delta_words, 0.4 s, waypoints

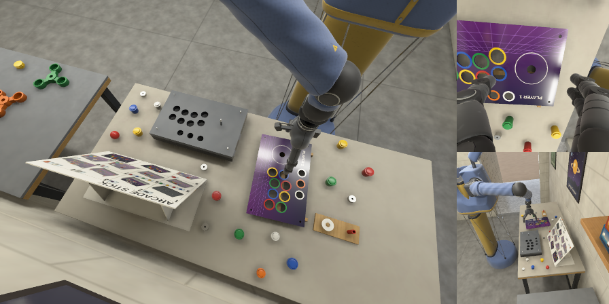R 218 690 309, 0 100 1, 23 -1 97, 145, tips 0 -85 177, 15 83 178, -15 83 178. Base. Camera 765, -1 92 40, 100 1 0

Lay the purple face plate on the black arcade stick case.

R down 48 near 1 cw 1 close 1t500500500i500501500m500501500
